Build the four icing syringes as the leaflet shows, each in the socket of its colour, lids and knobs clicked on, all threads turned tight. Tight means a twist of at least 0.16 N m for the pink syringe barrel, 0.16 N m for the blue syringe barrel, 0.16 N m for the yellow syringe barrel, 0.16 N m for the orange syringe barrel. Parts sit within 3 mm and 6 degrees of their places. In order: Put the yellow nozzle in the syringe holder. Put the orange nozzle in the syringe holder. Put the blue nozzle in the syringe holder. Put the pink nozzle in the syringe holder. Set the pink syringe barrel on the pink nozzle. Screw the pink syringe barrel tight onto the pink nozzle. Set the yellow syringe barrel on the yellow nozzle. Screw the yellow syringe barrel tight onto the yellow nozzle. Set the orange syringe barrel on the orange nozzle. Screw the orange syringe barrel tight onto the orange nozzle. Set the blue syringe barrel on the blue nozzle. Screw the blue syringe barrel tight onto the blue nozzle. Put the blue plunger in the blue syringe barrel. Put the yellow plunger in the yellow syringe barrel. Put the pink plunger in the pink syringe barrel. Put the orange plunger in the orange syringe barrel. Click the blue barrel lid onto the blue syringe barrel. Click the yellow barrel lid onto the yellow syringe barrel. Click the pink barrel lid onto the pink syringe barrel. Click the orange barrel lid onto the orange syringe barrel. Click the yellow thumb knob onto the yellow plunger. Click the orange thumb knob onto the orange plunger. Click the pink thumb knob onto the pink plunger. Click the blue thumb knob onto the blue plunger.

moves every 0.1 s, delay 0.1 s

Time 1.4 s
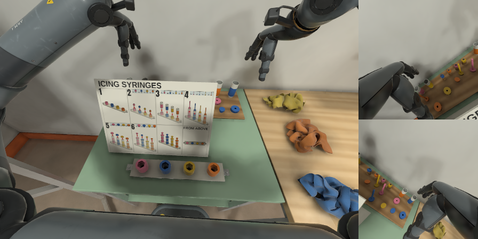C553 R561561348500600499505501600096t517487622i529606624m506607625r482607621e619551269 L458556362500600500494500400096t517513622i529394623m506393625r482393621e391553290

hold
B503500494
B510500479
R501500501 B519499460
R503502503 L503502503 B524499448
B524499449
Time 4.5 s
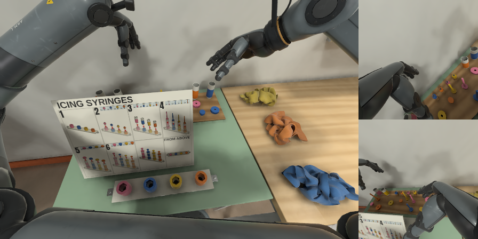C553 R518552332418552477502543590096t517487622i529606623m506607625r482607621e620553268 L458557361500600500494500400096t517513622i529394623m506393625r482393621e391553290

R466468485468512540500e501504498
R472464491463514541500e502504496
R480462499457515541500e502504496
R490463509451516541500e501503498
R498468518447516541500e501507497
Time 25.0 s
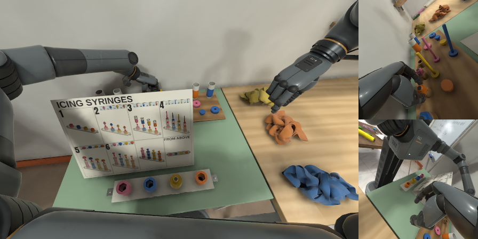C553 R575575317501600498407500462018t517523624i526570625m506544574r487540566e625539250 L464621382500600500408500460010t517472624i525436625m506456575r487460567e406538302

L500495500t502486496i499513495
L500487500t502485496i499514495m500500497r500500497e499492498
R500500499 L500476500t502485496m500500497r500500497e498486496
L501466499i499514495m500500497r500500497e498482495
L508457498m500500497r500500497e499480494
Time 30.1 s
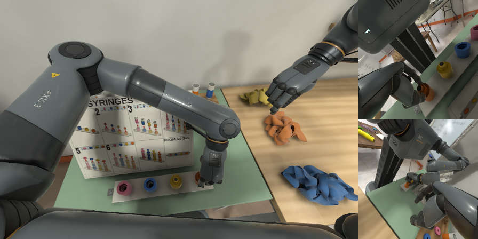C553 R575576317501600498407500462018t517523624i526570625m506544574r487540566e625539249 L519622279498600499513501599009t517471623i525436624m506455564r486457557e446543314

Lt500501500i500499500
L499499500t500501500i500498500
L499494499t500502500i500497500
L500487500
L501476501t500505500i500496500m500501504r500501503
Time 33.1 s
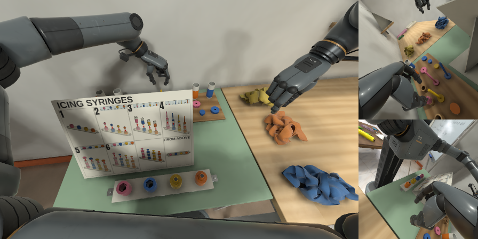C553 R575575317501600498407500462018t517523624i526570625m506544574r487540566e625539249 L472596377501600500401501486019t517478624i526429625m506456575r487459566e407531301

L450517509500482500500e478502485
L454523507500484500500e481506487
L465528504501489500500e487508492
L478529502501493500500
L489524501
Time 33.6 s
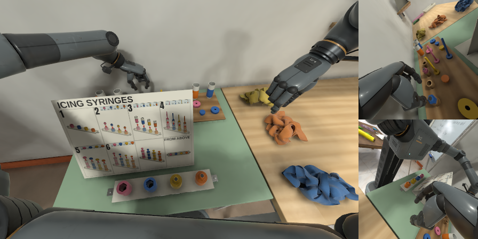C553 R575575317501600498407500462018t517523624i526570625m506544574r487540566e625539249 L450610380501600500408501461019t517478624i526429625m506456575r487459566e398534295

L496517501500499501500
L500510500
L500505500
L500502500
L500500500
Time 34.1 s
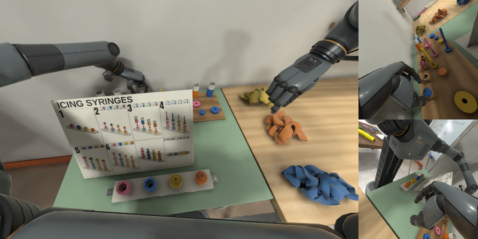C553 R575575317501600498407500462018t517523624i526570625m506544574r487540566e625539249 L449614381500600500408500461019t517478624i526429625m506456575r487459566e398537296

hold
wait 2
L500503500
L500508499500499499500
L500512499
L500513499
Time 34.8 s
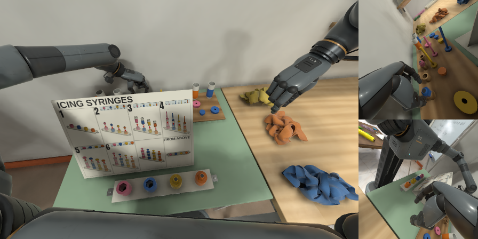C553 R575575317501600498407500462018t517523624i526570625m506544574r487540566e625539249 L449617380501600500408501460019t517478624i526429625m506456575r487459566e398538296

L500510500
L500507500t500497500i500501500
L500505500t500495500i500504500
L500503500
Lt500496500i500504500
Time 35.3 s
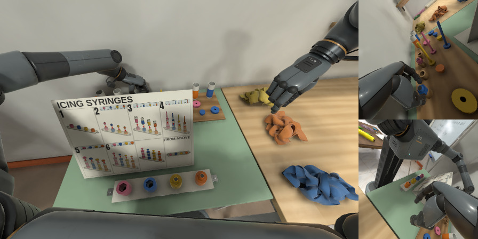C553 R575575317501600498407500462018t517523624i526570625m506544574r487540566e625539249 L449621380501600500408501460013t517474624i525432625m506456575r487459566e399540297

Lt500496500i500504500
hold
Lt500496500i500504500
Lt500496499i500504499
L500499500t501490497i499509497m500500497r500500497
L500494500t502485495i499514495
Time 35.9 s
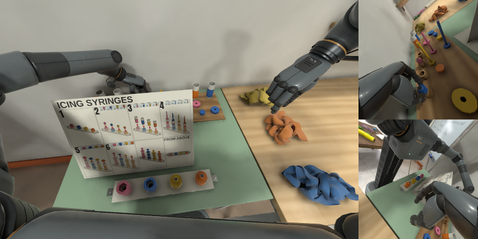C553 R575575317501600498407500462018t517523624i526570625m506544574r487540566e625539249 L449621380501600500408501460009t517471624i525435625m506456574r487459566e399540297

L500486499m500500497r500500497e500489498
L501475498t502486496i499514495m500500497r500500497e498486496
L501466495m500500497r500500497e495483492
L501460484500502501500t503486496m500500497r500500497
L503456471500503500500
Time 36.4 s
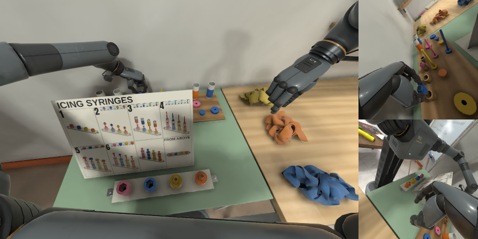C553 R575575317501600498407500462018t517523624i526570625m506544574r487540566e625539249 L450609378501600500408501460007t515470623i525436624m506456569r487459561e396532292

L504455461499503500500m500500497r500499497
L504455456499504500500
L505457455499504500500t504486496m500500497r500499498
L505459456499504500500e485486465
L504464461499504500500
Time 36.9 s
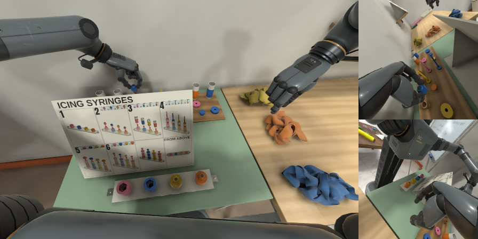C553 R575575317501600498407500462018t517523624i526570625m506544574r487540566e625539249 L452583354501600501406501467007t516470623i525436624m506456565r487458557e385523273

L504470467499503500500m500499499r500499499
L503479476499502500500
L501486485499502500500
L501493493
hold
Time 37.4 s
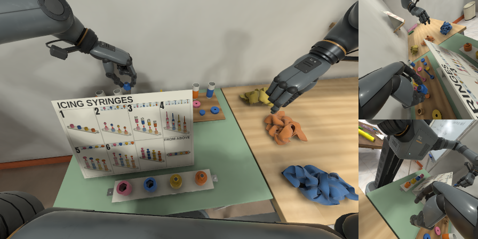C553 R575575317501600498407500462018t517523624i526570625m506544574r487540566e625539250 L453573343500600500404500471008t516470623i525436624m506455564r486457556e382522264

hold
hold
hold
R500497500 L499497500
R500492500e500490499 L500492500e500491500
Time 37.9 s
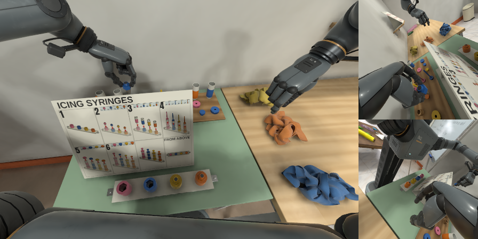C553 R575575317501600498407500462018t517523624i526570625m506544574r487540566e625539249 L453572343500600500404500471008t516470623i525436624m506455564r486457556e382522264

R500486500e500483499 L500486500e500483500
R500481500e500479499 L500481500e500479500
R500477499e500479500 L500477499e500479499
R500472500e500478500 L500472500e500478499
R500475500e500478500 L500475500e500478500
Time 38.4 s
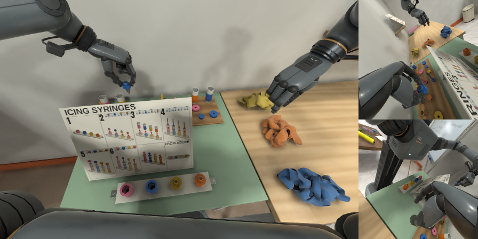C553 R575574317501600498407500462018t517523624i526570625m506544574r487540566e625538250 L453571343500600500404500471008t516470623i525436624m506455564r486457556e382521264

R500477500e500478500 L500478500e500478500
R500478500e500479499 L500479500e500479500
R500480500e500480499 L500480500e500480500
R500481500e500480499 L500480500e500480500
R500480500e500480500 L500479500e500479500
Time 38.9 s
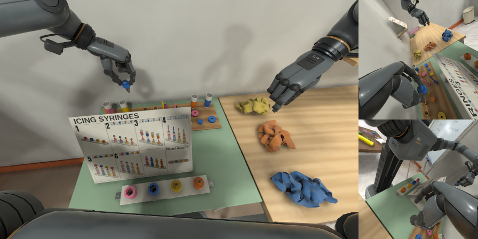C553 R575573317501600498407500462018t517523624i526570625m506544574r487540566e625539249 L453571343500600500404500471008t516470623i525436624m506455564r486457556e382522264

R500479500e500480500 L500479500e500479500
R500480500e500480499 L500481500e500480500
R500481500e500480499 L500481500e500481499
R499483500e500482499 L500482500e500482499
R500483500e500483499 L500482500e499483500
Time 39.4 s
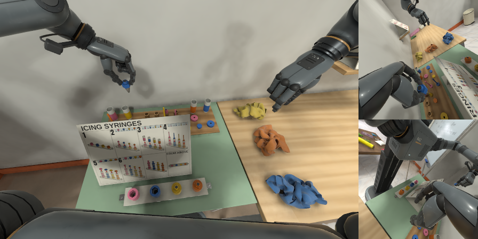C553 R575573317501600498407500462018t517523624i526570625m506544574r487540566e625538250 L453571343500600500404500471008t516470623i525436624m506455564r486457556e382521264

R500482500e500482499 L500482499e499481500
R500479500e500480499 L500480499e500479499
R500480499e500481499 L500480500e500481500
R500483499e500482499 L500482500t505486496i499514495e500482500
R500487500e500482499 L500487500e500482500
